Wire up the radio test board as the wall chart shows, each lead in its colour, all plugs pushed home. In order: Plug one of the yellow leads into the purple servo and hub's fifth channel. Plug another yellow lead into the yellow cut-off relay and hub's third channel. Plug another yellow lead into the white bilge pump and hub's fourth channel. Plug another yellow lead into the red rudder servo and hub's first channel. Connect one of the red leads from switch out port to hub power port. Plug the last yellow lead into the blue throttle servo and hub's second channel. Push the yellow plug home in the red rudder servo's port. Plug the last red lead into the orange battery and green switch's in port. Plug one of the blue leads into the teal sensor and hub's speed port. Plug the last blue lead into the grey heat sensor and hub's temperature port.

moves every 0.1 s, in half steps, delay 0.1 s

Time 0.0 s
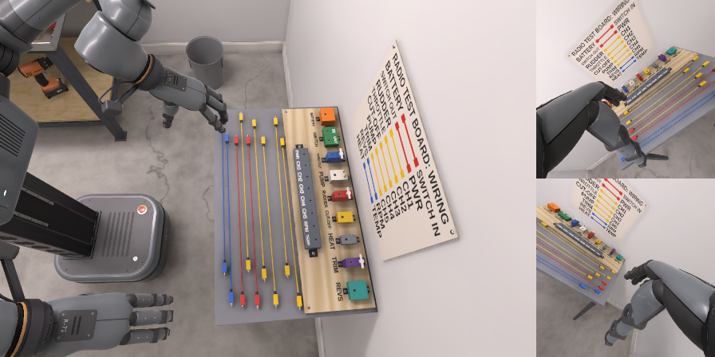C567 R451632245499600500600501503096t517487622i529606624m506607625r482607621e343596209 L466640339500600500400500496096t517513622i529394623m506393625r482393621e403610418

hold
R500496500 L500496500
R500484500e500484500 L500484500e500484500
R500470500e500466500 L500468500e500468500
R498456500e500456500 L498456500e500456500
R498446500e502458498 L498448500e500454498
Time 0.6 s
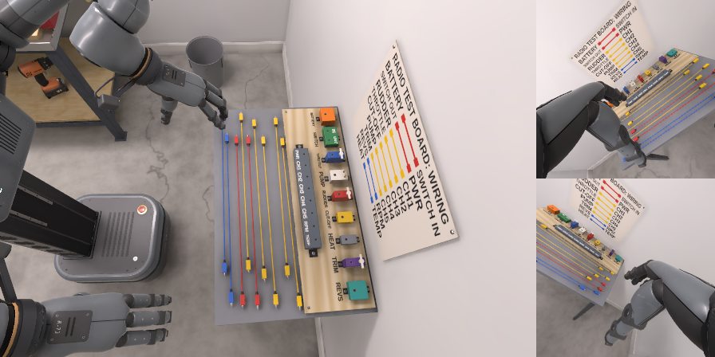C567 R451626245499600500600501503096t517487622i529606624m506607625r482607621e343591209 L466633339500600500400500496096t517513622i529394623m506393625r482393621e404604418

R500446500e502458500 L500448500e500454498
R500456500e502460500 L500454500e500458500
R500458500e500460500 L500458500e500458500
R500460500e500460500 L500460500e500458500
R500458500e500460500 L500460500e500460500
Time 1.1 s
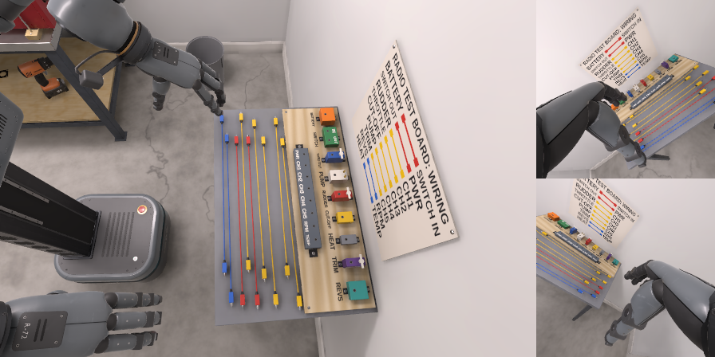C567 R451614245499600500600501503096t517487622i529606624m506607625r482607621e343580209 L466621339500600500400500496096t517513622i529394623m506393625r482393621e403592417

R500460500e500460500 L500460500e500462500
R500462500e500460500 L500462500e500462502
R500466500e498458500 L500466500e500462502
R500474500e496458503 L500474500e501464504
R500486500e496474503 L500486502
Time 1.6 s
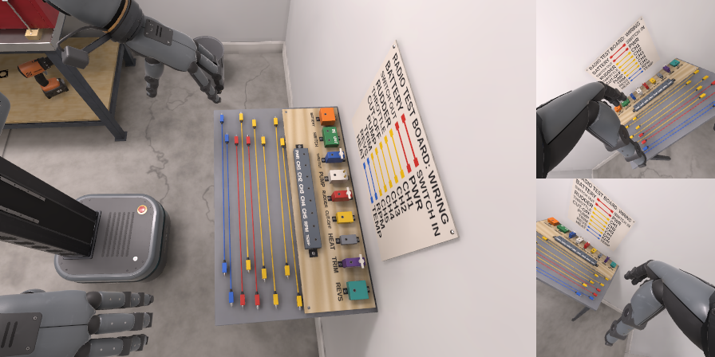C567 R451604245499600500600501503096t517487622i529606623m506607625r482607621e343569209 L466611339500600500400500496096t517513622i529394623m506393625r482393621e404582418

hold
hold
L500498500
hold
hold
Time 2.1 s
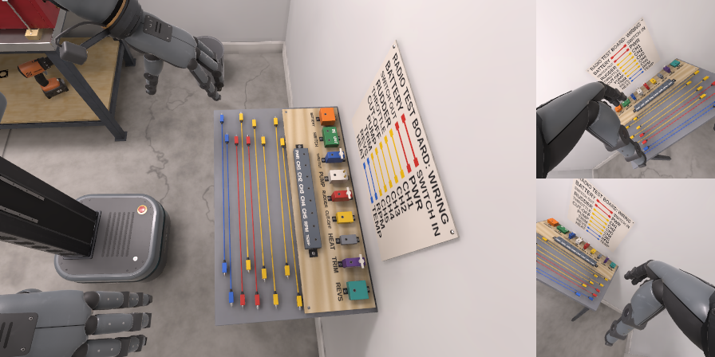C567 R451604245499600500600501503096t517487622i529606623m506607625r482607621e343568209 L466611339500600500400500496096t517513622i529394623m506393625r482393621e403582418

Lm500505500r500501500
Lm500529496r502518501
Lm500553478r504547491
Li500501500m500551461r505561462
Lm500530457r503543447
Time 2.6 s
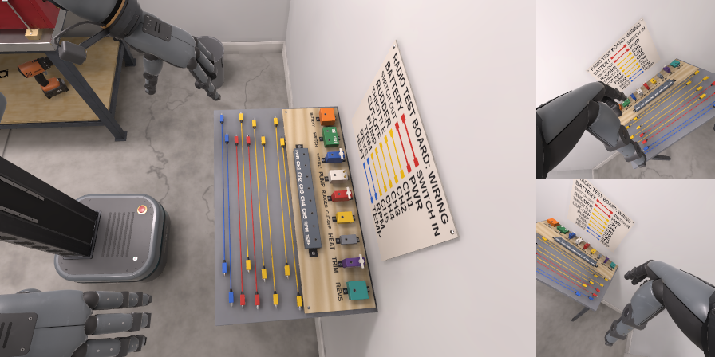C567 R451604245499600500600501503096t517487622i529606623m506607625r482607621e343568209 L466611339500600500400500496076t517513622i529395624m506446602r486443608e403582418

hold
Lr500502483
Lm500501497r500500495
hold
Rm500495500r500499500
Rm500471496r502482501
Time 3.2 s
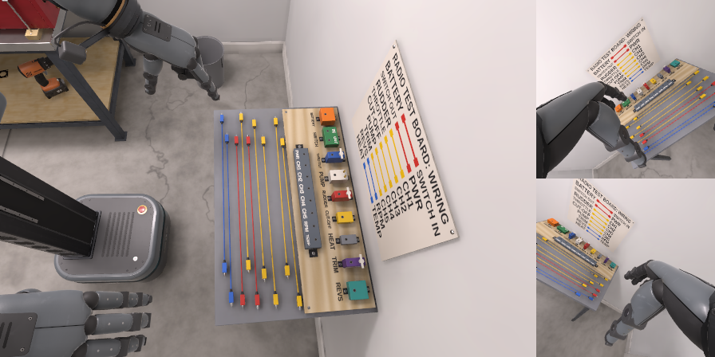C567 R451604245499600500600501503096t517487622i529606623m506607625r482607621e343568209 L466611339500600500400500496071t517513622i529395624m506456575r487460567e403581418

Rm500447478r504452490
Ri500499500m500448461r505439462
Rm500470457r503458451
Rm500490473r501484464
Rm500499490r500498482
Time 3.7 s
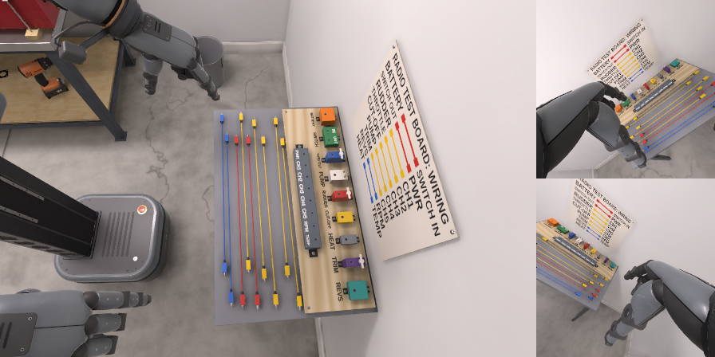C567 R451604245499600500600501503071t517487622i529605624m506545581r487541579e343568209 L466611339500600500400500496071t517513622i529395624m506456575r487460567e403581418

Rm500499497r500500492
Rr500500495
L499500496498500500500
L498500490492500501500
L495500481482500503500
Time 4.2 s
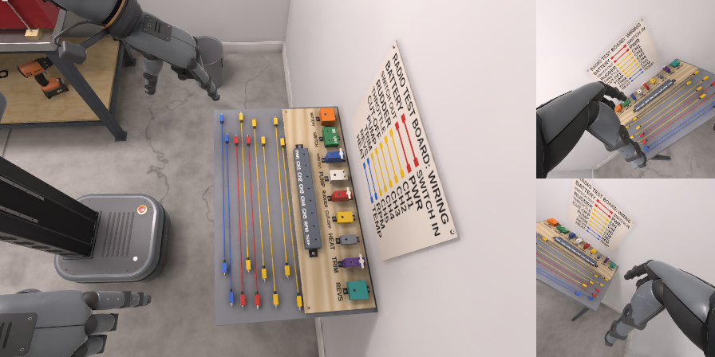C567 R451604245499600500600501503071t517487622i529605624m506544575r487540567e343568209 L466611339500600499400500496071t517513622i529395624m506456575r487460567e404582418

L491498471473500506500
L487496460463500508500
L483494448451500512500
L478490439442496518500e498528514
L470486430433492525500e498532514
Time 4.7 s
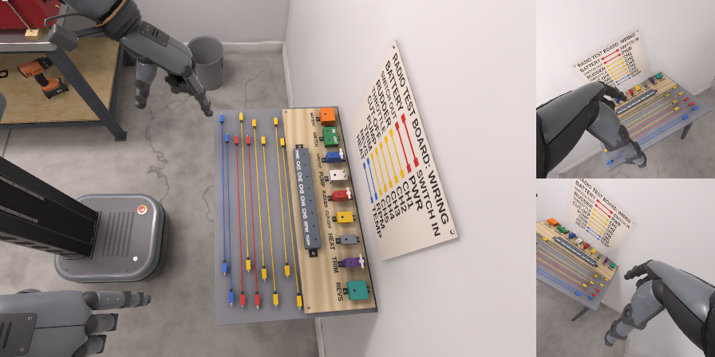C567 R451604245499600500600501503071t517487622i529605624m506544575r487540567e343568209 L463610327493594466400491498071t517513622i529395624m506456575r487460567e404588421

L461482423427490534500e500542514
L457476422419486548500e500550514
L455468424413480561500e500556512
L461456433409476574500e498562512
L472446450405472588500e494564511
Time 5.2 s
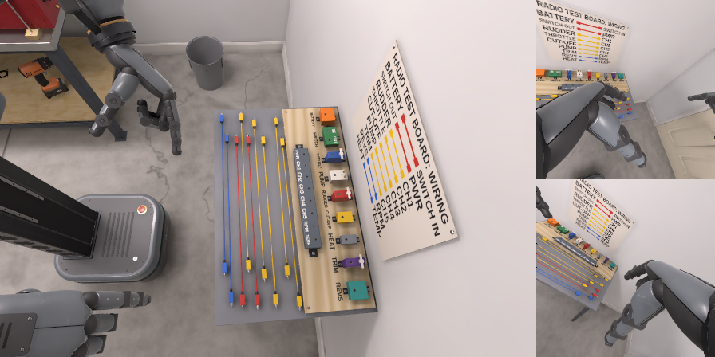C567 R451604245499600500600501503071t517487622i529605624m506544575r487540567e343568209 L452601305473540412413451504071t517513622i529395624m506456575r487460567e404601424

L491440471403468603500e492570511
L515442495401466615500e487578510
L540450522401466626500e483580509
L562464543400468632500e479576509
L572476557400472634500
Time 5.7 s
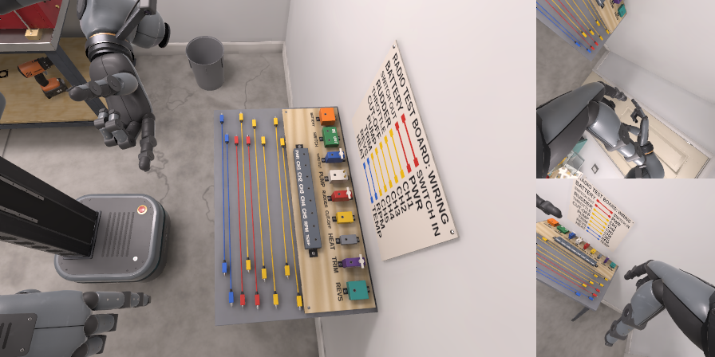C567 R451604245499600500600501503071t517487622i529605624m506544575r487540567e343567209 L456583303516444419481417553071t517513622i529395624m506456575r487460567e400619426

L569480564400474630500
L556478560402480621500
R498500500 L539478550407486614500e497550480
L523488539414490609500e504546473
L504512526424494608500e505540471
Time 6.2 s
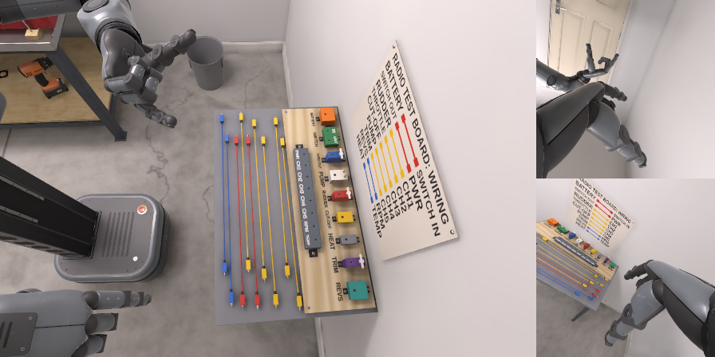C567 R451604245499600500600501503071t517487622i529605624m506544575r487540567e343567209 L474578320591464478523500597071t517513622i529395623m506456575r487460567e398632423

L488534512432498606500e505536471
L469550499442502607500e505534471
L455566495454504605500e502532473
L450582504468500600500e495532481
L460598531477490595500e483530495
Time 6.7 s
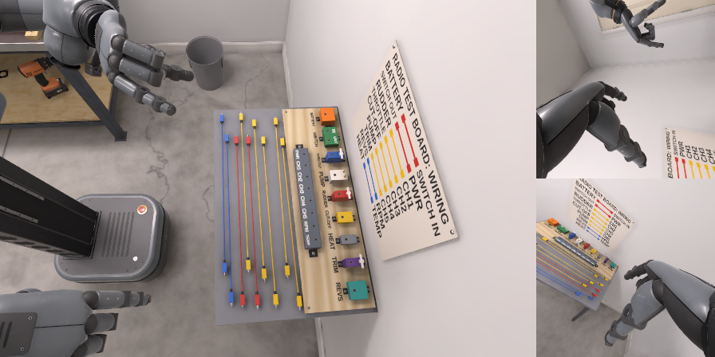C567 R451604245499600500600501503071t517487622i529605624m506544575r487540567e343567209 L468593322585547477489559580071t517513622i529395623m506456575r487460567e398641417

L484620574486474591500e468530515
L508640622494456588500e451530534
L515648656501446583500e438526544
L507640665506444572500e435516547
L493622655508446562500e438510544
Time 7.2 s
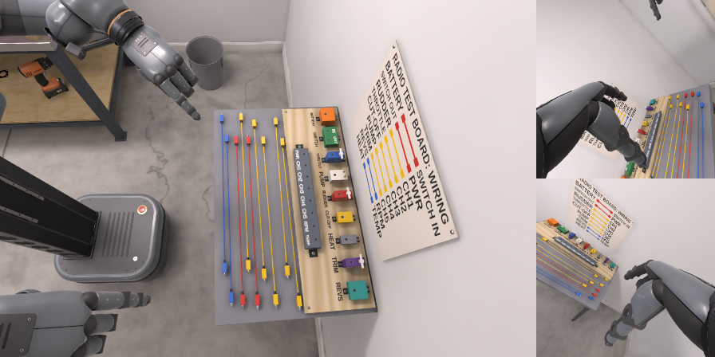C567 R451604245499600500600501503071t517487622i529605624m506544575r487540567e343567209 L464630350532594489425532558071t517513622i529395623m506456575r487460567e384649426

L477602635509452553500
L470584616508458547500
L469566598508464539500
L470550580509470531500
L475538561508478523500
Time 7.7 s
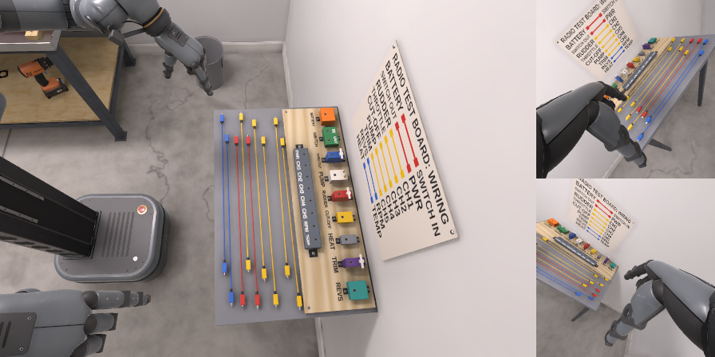C567 R450604245499600500600501503071t517487622i529605624m506544575r487540567e343568209 L457653380493600498404494526071t517513622i529395623m506456575r487460567e373650432

L482524539505486515500
L489512522503492508500
hold
hold
hold
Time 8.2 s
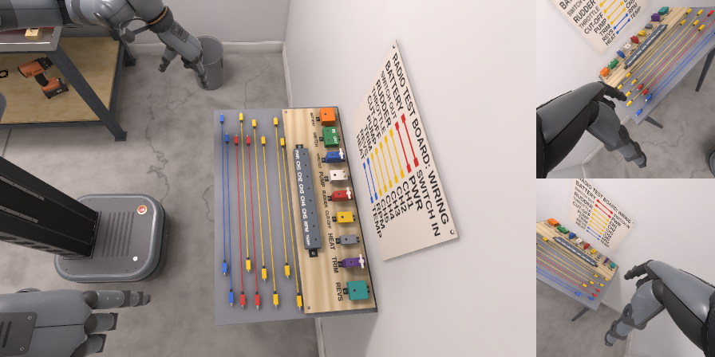C567 R450604245499600500600501503071t517487622i529605624m506544575r487540567e343568209 L452659390481598500403481513071t517513622i529395623m506456575r487460567e369650435

hold
B501500498
B508500489
B521500472
R506502497 L506502497 B534499454
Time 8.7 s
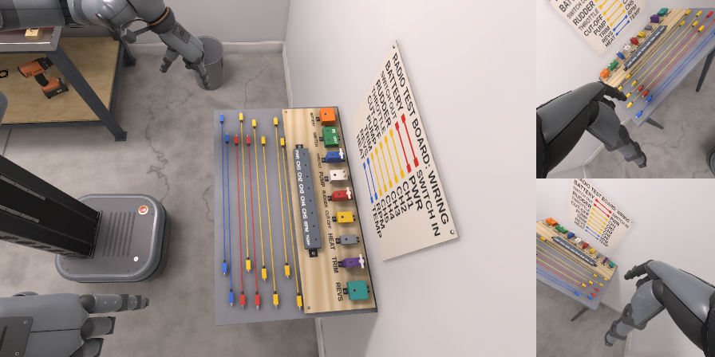C567 R450603243500600499600500501071t517487622i529605624m506544575r487540567e343568209 L454658388481598500403482515071t517513622i529395623m506456575r487460567e371650435

B543498441
R513508493 B547497435
R502504493 L505500495 B547497436
B543497442
L492496501 B535498455
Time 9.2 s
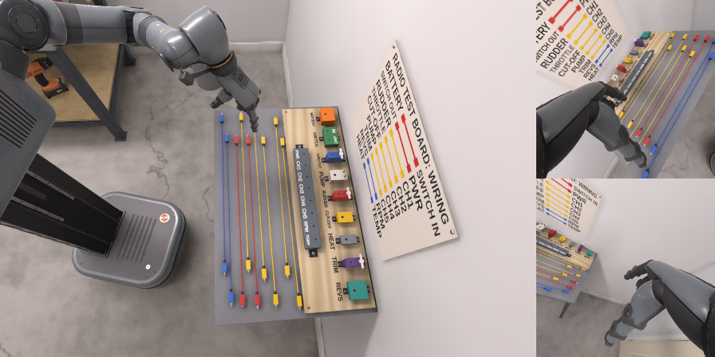C567 R454604212499600500597501477071t517487622i529605624m506544575r487540567e340567207 L493659352481598505410481538071t517513622i529395623m506456575r487460567e424650417

R495496504 B523499472
B510499492
R496496509 L495498507 B507500511
B515500529
L498500505 B527501545
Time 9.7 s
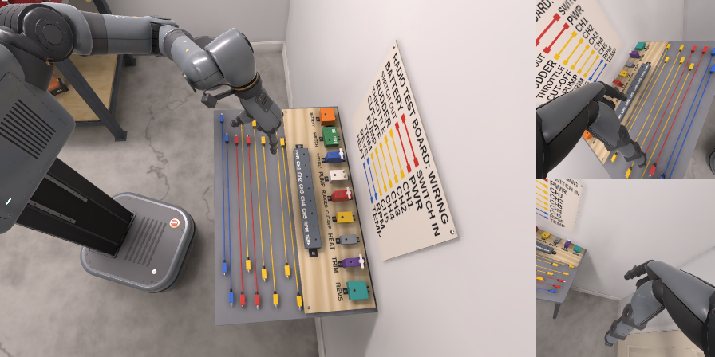C567 R458603209500600500597500475071t517487622i529605624m506544575r487540567e347568204 L500658348482598505410482540071t517513622i529395623m506456575r487460567e434650414

R517506499 L512506501 B535501558
L515508500 B540502567
B542502570
R496496506 B540502567
B535502558
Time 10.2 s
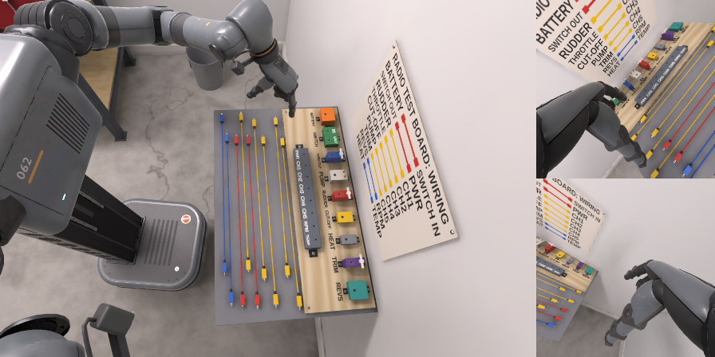C567 R504604231499600500600501498071t517487622i529605624m506544575r487540567e394568201 L512659376481598501404481518071t517513622i529395623m506456575r487460567e431650425

B527501546
B517501528
R495500495 L497498496500500500500
R491498493 L495496495
hold
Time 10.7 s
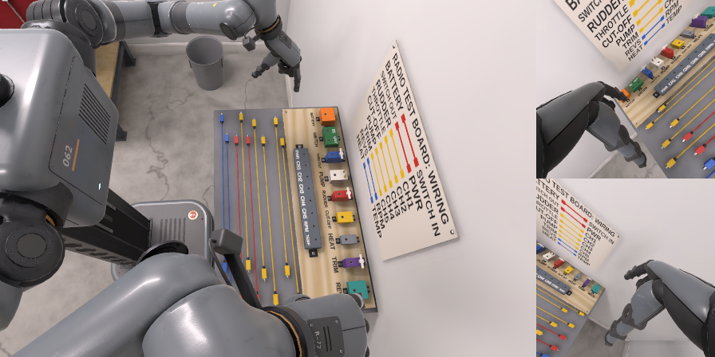C567 R519604244499600499600501508071t517487622i529605624m506544575r487540567e413568203 L514659389480598498402480509071t517513622i529395623m506456575r487460567e428650429

hold
hold
hold
hold
hold
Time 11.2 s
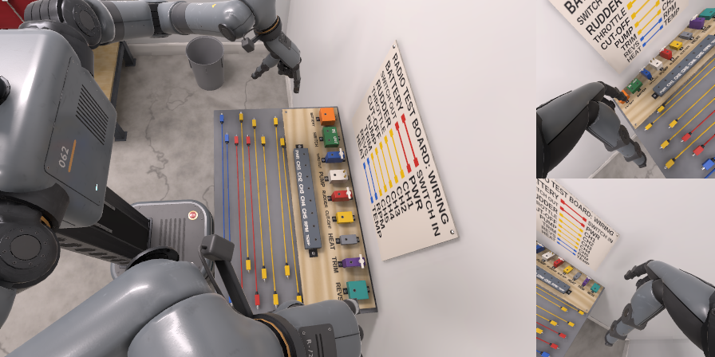C567 R518604243499600500600501507071t517487622i529605624m506544575r487540567e412568203 L513659388481598499402481510071t517513622i529395623m506456575r487460567e429650429

hold
E508511
E524534
E539556
E543563
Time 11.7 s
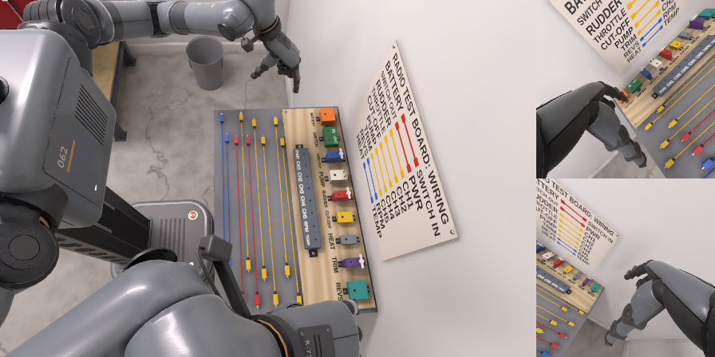C567 R518604242499600500600501507071t517487622i529605624m506544575r487540567e412568203 L513659388481598499402481509071t517513622i529395623m506456575r487460567e429650429

E532547
hold
hold
hold
hold
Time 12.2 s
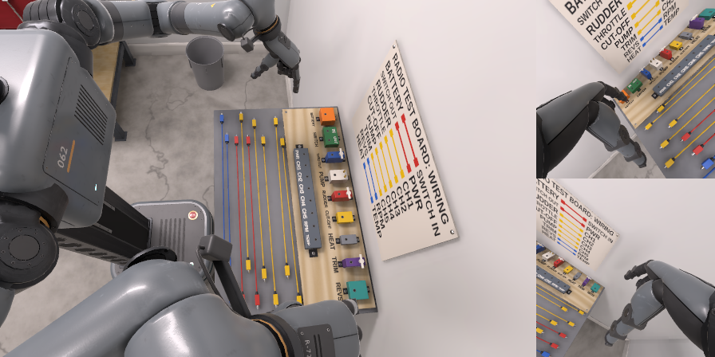C567 R518604242499600500600501507071t517487622i529605624m506544575r487540567e412568203 L513659388481598499402481509071t517513622i529395623m506456575r487460567e429650429

hold
hold
R500516502500498502500t500502501i499494502 L498502500t500498501i499506502
R504536504500496504500t500507502i499487502 L498504498t500493502i499513502
R506560506500496506500t500511502i499485501 L498506498t500489502i499515501
R508576507502496506500t500510501i499489500 L498508498t500490501i499511500
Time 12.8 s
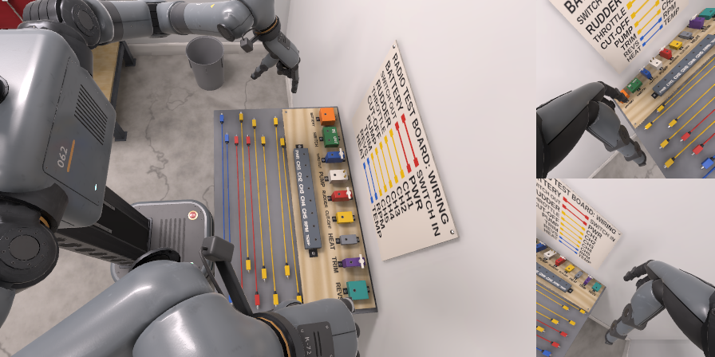C567 R518608243498600499600502508065t517490623i528598625m506544575r487540567e413568202 L513659388481598499402481509065t517510623i528402625m506456575r487460567e428650429

R507586509502494506500t500512500i499491499 L498510498t500488500i499509500
R507592511502494506500t500510500i499489500 L498512498t500490500i499511500
R507596511500494506500t500510500i499489500 L498512498t500490500i499510500
R507596509500494506500t500511500i499488500 L498512498t500490500i499510500
R509594509502492506500t500509500i499488500 L500512500t500491500i499512500
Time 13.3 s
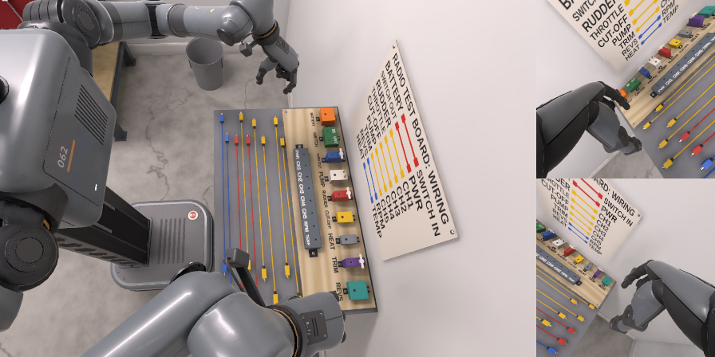C567 R520633245491600499599509514035t517509624i526577625m506544575r487540567e422580196 L512662387481598499402481509036t517491624i526422625m506456575r487460567e427651429

R509594511502494506500t500508500i499488500 L500512500t500492500i499513500
R507596511500494506500t500508500i500494500 L500512500t499492500i499507500
R507592509500494506500t500509500i500495500 L498512500t500491499i500505499
R506576506500494506500t500511500 L498510500t500489499
R504558506500494506500t500504499i499494499 L500506500t500497499i499506498
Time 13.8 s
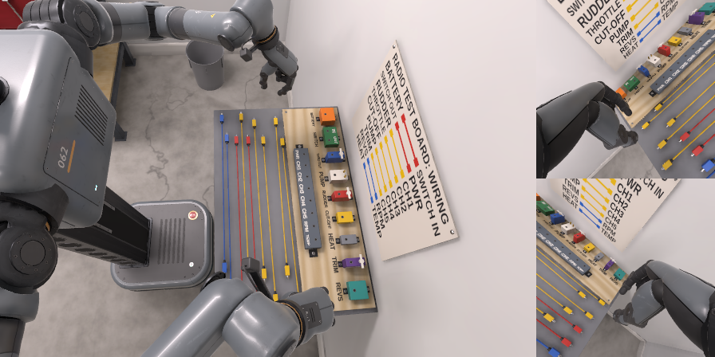C567 R522659247484599499597516520015t517522624i525564625m506544575r487540567e431603192 L512665387481598499402481509015t517478624i525436625m506456575r487460567e425652429

R502536504500494504500t501514496i499485494m500500497r500500498 L500504502t501489497i499516495m500500497r500500498
R502520502500496504500t500503500i500501500m500501500r500499500 Lt500498501i500499501m500499500r500501500
Rt500507499i500497499m500500499r500500499 Lt500499501m500500501
R500502500t501511497i500492497m500500497r500500497 Lt500501501i501495502r500500501
Rt499498501i500505502m500500501r500500501 Lt500499500i500497500
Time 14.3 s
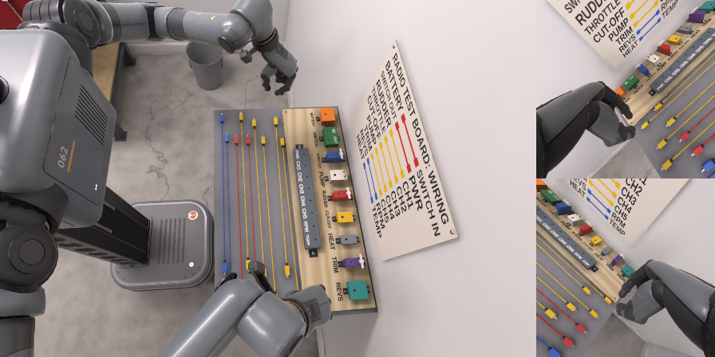C567 R522666248480598498595519523000t517534622i524556623m506544574r487540566e433608192 L512666387481598499402481509008t517471623i525438625m506456575r487460567e425652429

Ri501510503
Rt499492502i501510503
hold
hold
Re498530500 Le500500500
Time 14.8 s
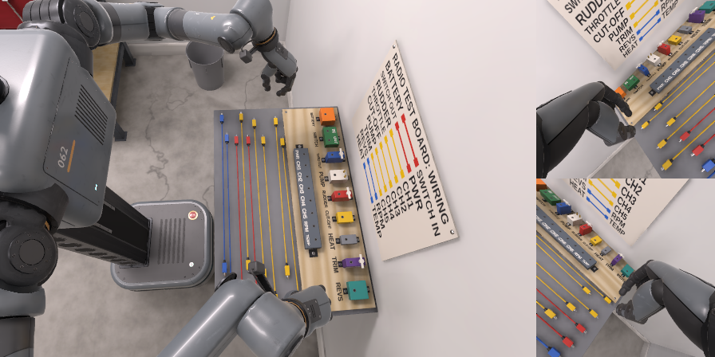C567 R522666248481598498595519523007t517530623i525563625m506544575r487540567e433608192 L512666387481598499402481509008t517470623i525437625m506456575r487460567e425652429

Re498564502
R500500500e500578506
Re501584512 L500500498
R502498500e505590520
Re504590526
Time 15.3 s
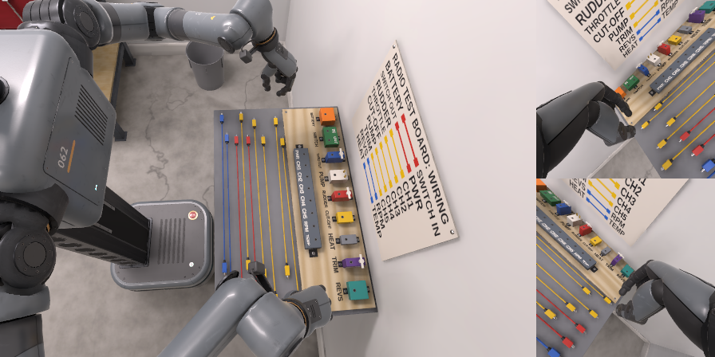C567 R522666248481598499595519523007t517530623i525563625m506544575r487540567e433623193 L512666387481598499402481509008t517470623i525437625m506456575r487460567e425652429

R500500500e506588534
R500498498e507586541
R500498498500500498500e509582547
Re510576553
R502500500498500500500e516572561
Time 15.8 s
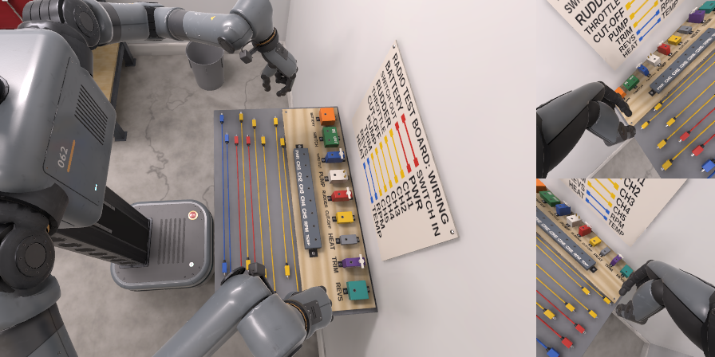C567 R522666248481598499595519523007t517530623i525563625m506544575r487540567e434647203 L512666387481598499402481509008t517470623i525437625m506456575r487460567e425652429

R502498500e519566567
Re519560569
Re516548563
R500500500
hold
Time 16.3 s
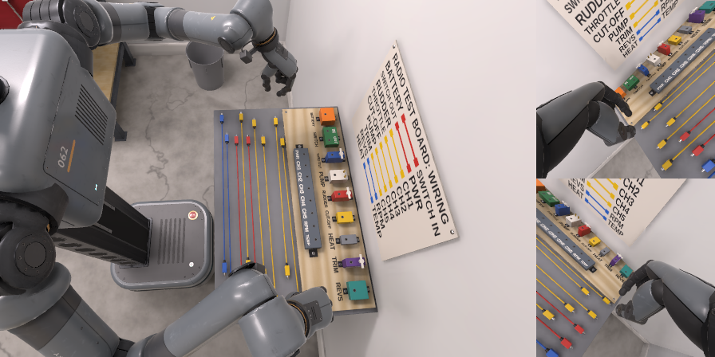C567 R522666248481598499595519524007t517530623i525563625m506544575r487540567e438664221 L512666387481598499402481509008t517470623i525437625m506456575r487460567e425652429

hold
R500498500500502500500
hold
R500504502496502498500 L500504498502498498500
R502512502491504491500 L503510490511496493500
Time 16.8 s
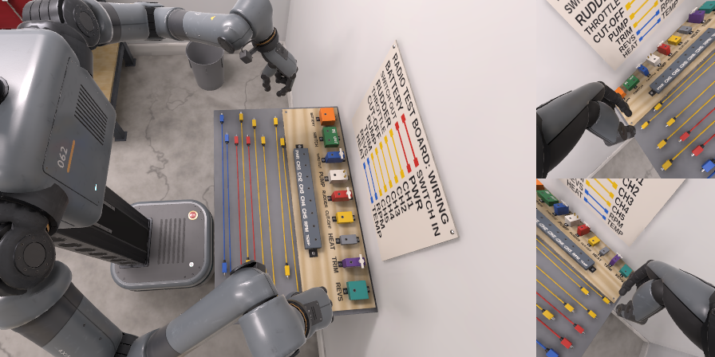C567 R522666248481598499595519523007t517530623i525563625m506544575r487540567e439664221 L512666387481598499402481509008t517470623i525437625m506456575r487460567e425652429

R504522502485508483500 L504518478517492487500
R506532504481512479500 L508526468523486482500
R510542507478516476500 L511536463527484480500
R512548507476516474500 L513540459529484480500
R514552507476516474500 L513544459529484480500
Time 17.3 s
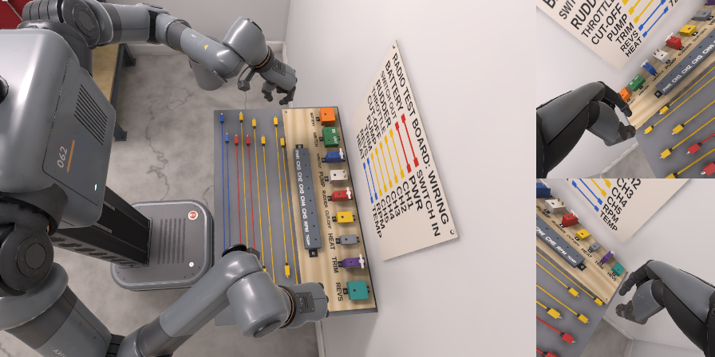C567 R524674248496598483599506510007t517530623i525563625m506544575r487540567e430667220 L515673380494598517400494496008t517470623i525437625m506456575r487460567e428654426

R512554507476516474500 L513546459530484478500
R511554509476514474500 L511546459530486478500
R511552509476514474500 L513546459528486478500
R510552507476516474500 L513548461528484478500
R510554507476516474500 L513552463529484480500
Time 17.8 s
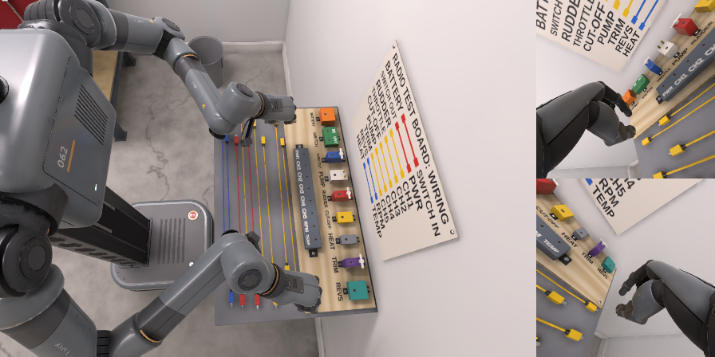C567 R528688250515590459599483498007t517530623i525563625m506544575r487540567e424670223 L519685370508590543403517483007t517470623i525437625m506456575r487460567e437660415

R508552507476514474500 L508548468529486480500
R506544506474514474500 L506540476530486478500
R502530506476514476500 L503530484525486480500
R500518506481512481500 L501520492521488483500
R500510504487508485500 L498510496515492489500
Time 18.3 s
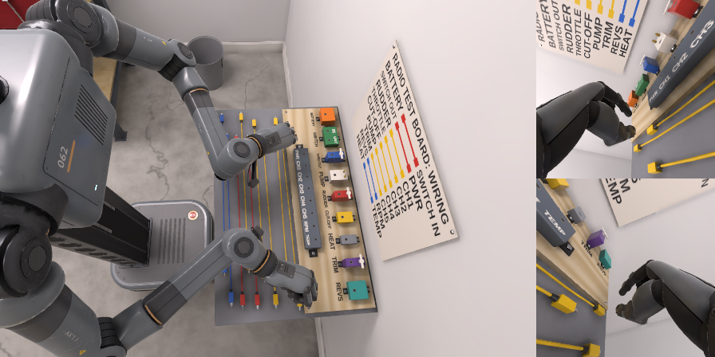C567 R529699250526574438592461492007t517530623i525563625m506544575r487540567e423674229 L521695365516574566411540477008t517470623i525437625m506456575r487460567e443665402

R500504500 L500504498
L500502500
L500500500500500500500
hold
L500500500
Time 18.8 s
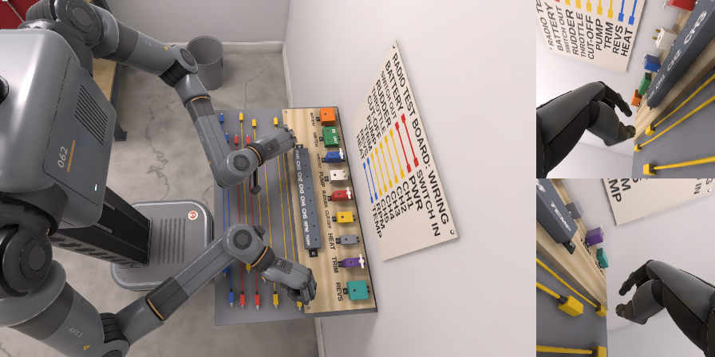C567 R529700250528570434589456492007t517530623i525563625m506544575r487540567e424674229 L521696364517570570413544477008t517470623i525437625m506456575r487460567e443665401

hold
R498502500 L499512508
R498506498 L498534522
R498510496 L498546526502500502500e491500513
R496510496 L501538516
R496510496 L504524504
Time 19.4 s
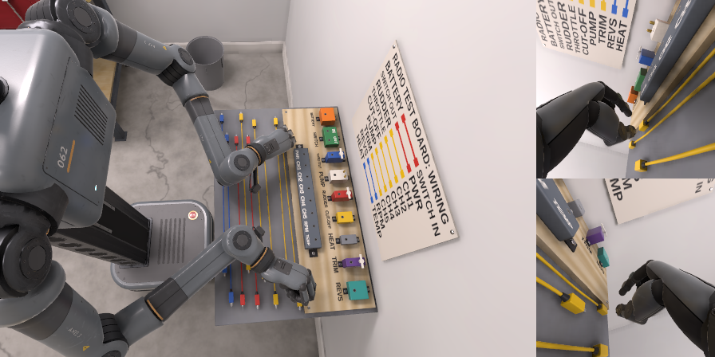C567 R529701250528570434589456491007t517530623i525563625m506544575r487540567e423674229 L521702368516569570413543477008t517470623i525437625m506456575r487460567e442665402

R496512496 L506512498
R496512496498500502500 L508504499
R496510496 L508500501
R498514498 L506502502
R500522498 L502506502
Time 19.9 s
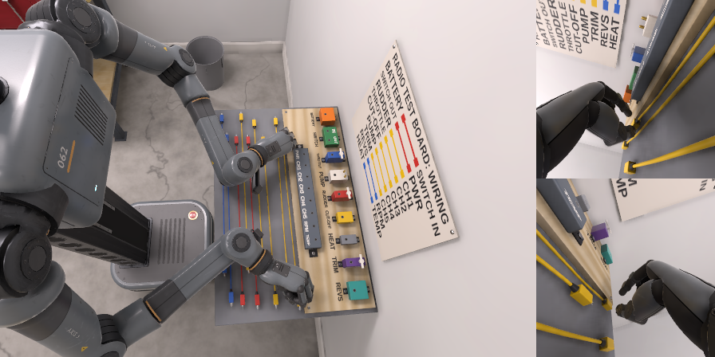C567 R528704249528569434590457492007t517530623i525563625m506544575r487540567e422674229 L522705368516569570413543477008t517470623i525437625m506456575r487460567e442666402

R500524500 L498510500
R500518500 L496510498
R500514502 L496510500498502496500
R500512502 L490508499495502492500t501496499i499505498m500500499r500500499
R498508502502500498500t501501500i500498499 L486506501495502492500t503488497i499514496m500500497r500500497
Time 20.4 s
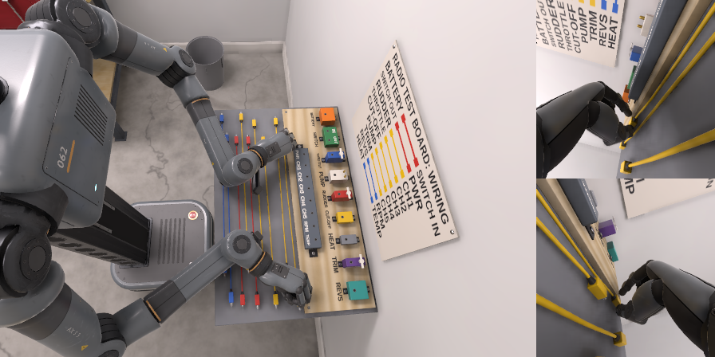C567 R528709249528569433590456492007t516530623i525563625m506544575r487540567e422674230 L522707368518569570414545478005t515467622i525436625m506456575r487460567e441666402

R492506499507498492500t502506499i500493498m500500499r500500499 L484506501t503481493i498522491
R488506497507498490500t503510497i499488496m500500497r500500497 L484506501500500498500t503481493i498522491m500500497r500500497
R488504497504500494500t503514495i499485494 L482508499t501492497i499514494m500500497r500500497
R486502497t500495501i500503501m500500501r500500501e491496489 L484510499t502496499i499511496m500500497r500500497
R486502499t500496502i500501501 L482510501t501501501i499507498m500500497r500500497
